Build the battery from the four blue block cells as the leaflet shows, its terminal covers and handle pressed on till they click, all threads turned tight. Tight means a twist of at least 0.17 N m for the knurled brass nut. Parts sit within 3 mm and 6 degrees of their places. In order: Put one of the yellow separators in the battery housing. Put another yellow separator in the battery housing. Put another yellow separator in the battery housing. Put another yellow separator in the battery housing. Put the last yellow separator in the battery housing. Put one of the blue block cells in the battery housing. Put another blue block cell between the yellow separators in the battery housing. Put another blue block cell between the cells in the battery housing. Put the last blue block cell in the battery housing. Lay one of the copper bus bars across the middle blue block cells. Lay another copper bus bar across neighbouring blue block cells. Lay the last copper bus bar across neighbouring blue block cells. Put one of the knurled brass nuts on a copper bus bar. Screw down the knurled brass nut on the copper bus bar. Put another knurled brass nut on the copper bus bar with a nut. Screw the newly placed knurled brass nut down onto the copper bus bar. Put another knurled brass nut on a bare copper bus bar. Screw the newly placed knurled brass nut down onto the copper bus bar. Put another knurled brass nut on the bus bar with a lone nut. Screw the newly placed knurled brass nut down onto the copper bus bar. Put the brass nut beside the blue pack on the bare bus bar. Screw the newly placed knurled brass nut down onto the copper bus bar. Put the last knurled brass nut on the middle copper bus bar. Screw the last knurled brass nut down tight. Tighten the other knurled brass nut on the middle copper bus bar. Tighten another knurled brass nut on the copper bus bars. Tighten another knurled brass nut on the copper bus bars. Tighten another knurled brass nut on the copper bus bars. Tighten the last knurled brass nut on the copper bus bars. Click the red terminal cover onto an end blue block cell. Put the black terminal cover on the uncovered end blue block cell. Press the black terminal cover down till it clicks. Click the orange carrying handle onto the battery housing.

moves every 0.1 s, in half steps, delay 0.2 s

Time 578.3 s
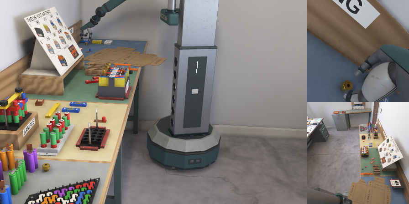C522 R382644909500600499402500521020t515523624i515571626m506544575e487549892

R500528497501498499500
R499522499501498499500
R501514499
hold
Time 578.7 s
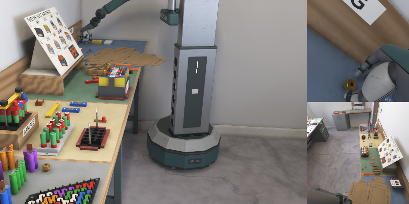C522 R382647909500600499402500520020t515523624i515571626m506544575e487553892

hold
hold
Rt500505500i500495500
hold
Rt500505500i500494500
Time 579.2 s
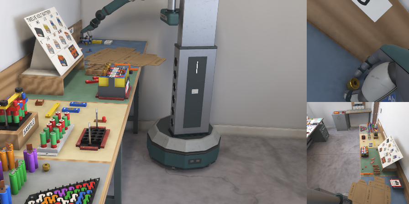C522 R382649909500600500402500520020t515523624i515571626m506544575e487554892

Rt500504500i500494500
Rt500503500i500494500
Rt500503500i500494500
Rt500499500i500498499
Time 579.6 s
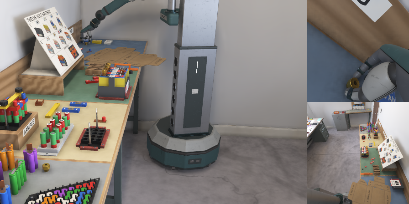C522 R382649909500600500402500520012t515528624i516566626m506544575e487554892

Rt500504499i500495498m500500499
Rt501509498i501492497m500500497
Rt501511497i501491497
Rm500500497
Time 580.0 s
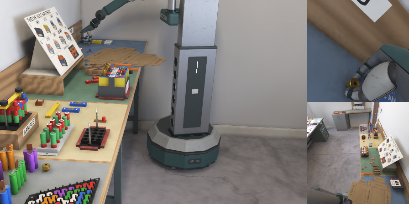C522 R382649909500600500402500520009t515528624i516561625m506544575e487554892

Rt501511497i502491497m500500497
Rm500500497
Rm500500497
hold
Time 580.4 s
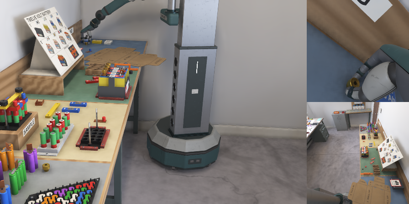C522 R382649909500600500402500520007t515530624i516561625m506544571e487554892

R500488500m500500497
R501470501
R517454497m500500497
R544450491
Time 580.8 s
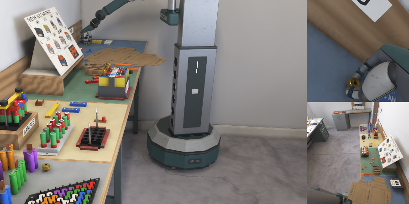C522 R382648909500600500402500520007t515530624i516561625m506544568e487554892

R572452485m500500497
R594458481
R607462479
R612462479
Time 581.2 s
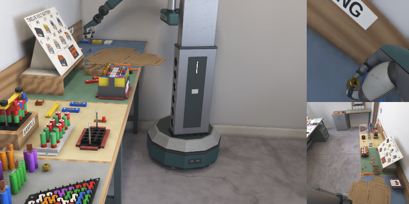C522 R390639907500600500402500520007t515530624i516561625m506544564e489534892

R614462478
R617462477
R617462477
R617462477
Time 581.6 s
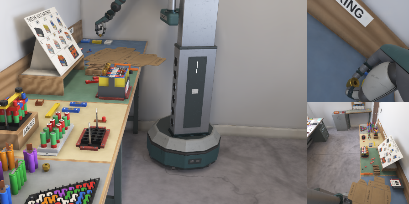C522 R413631903499600500402499520007t515530624i516561625m506544563e498511890

R614462478
R614462478
R615464479
R612464479
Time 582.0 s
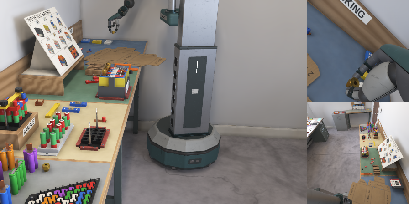C522 R437623898499600500402499520007t515530624i516561625m506544563e510494888

R600466481t503510498m500501500
R583472484
R565480489
R545486493
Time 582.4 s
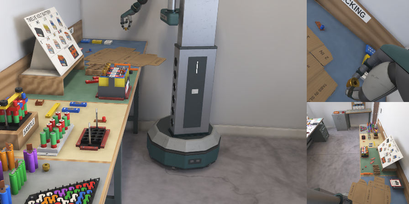C522 R460615894499600500402499520007t515530624i516561625m506545563e523482885

R527492495
R510496498
hold
hold
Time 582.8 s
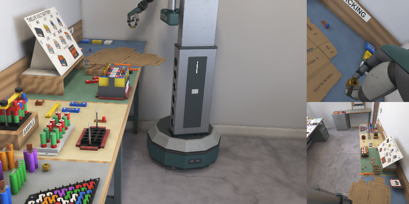C522 R470612892500600500402500520008t516530624i516561625m506545563e531477884

B500500496
B500500482
R501500501 B500500463
B500500447
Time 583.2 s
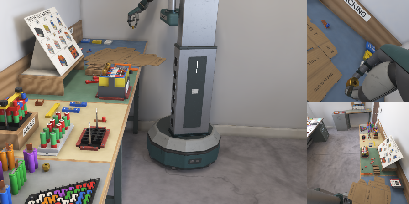C522 R471612893500600500402500520008t517530624i516561625m506545563e531477884

R503500503499502501500 B500500438
B500500437
R500500500500500500500t500510497i500491498 B500500444
B500500457
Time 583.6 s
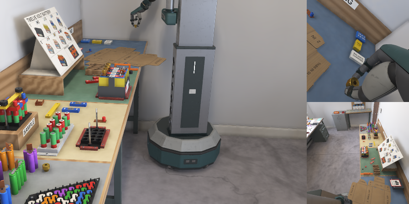C522 R476612907500600500406500534008t517530624i516561625m506545563e535477889

B500500475
B499500492
R500498497 B496500501
B492500502
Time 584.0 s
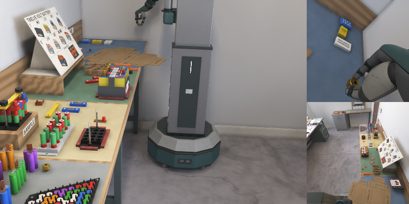C522 R483612919500600500411500546007t516531624i515562626m506545563e539477894

B487500501
B482500501
R500500500i502489497 B477500501
B472500500
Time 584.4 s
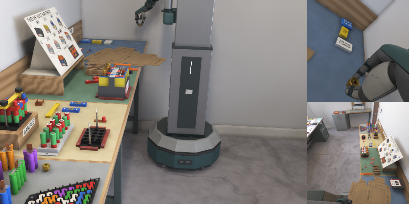C522 R483612916500600500411500546007t516531624i515562626m506545563e539477891

B468500500
B464500500
B461500500
B457500500
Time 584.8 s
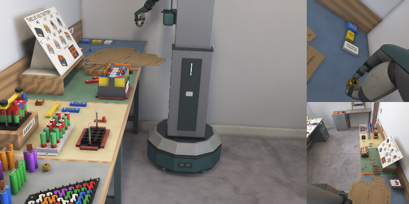C522 R482612904500600500411500546007t516531624i516562626m506545563e538477880

B452500501
B448500501
B445500501
B442500500
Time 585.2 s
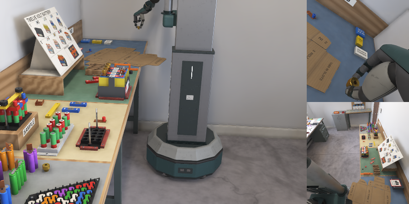C522 R481612887500600500411500546007t516531624i516562626m506545563e537477862

B439500500
B436500501
B434500501
B431500501
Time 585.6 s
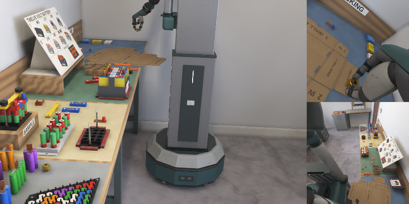C522 R480612866500600500411500545007t516531624i516562626m506545563e535477838

B429500501
B427500501
B426500501
B425500500
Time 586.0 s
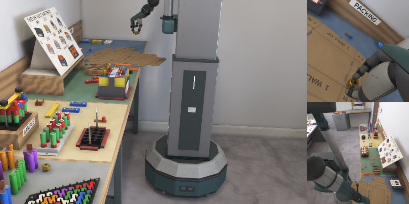C522 R478612833500600500411500545007t516531624i516562626m506545563e534477809

B423500500
B422500501
B422500501
B422500501
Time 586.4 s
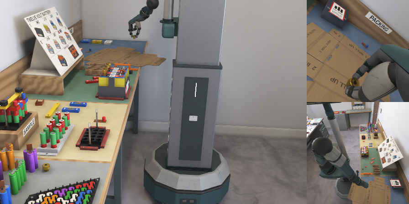C522 R476612802500600500411500545007t516531624i516562626m506545563e532477777

B421500501
B422500501
B422500501
B424500501
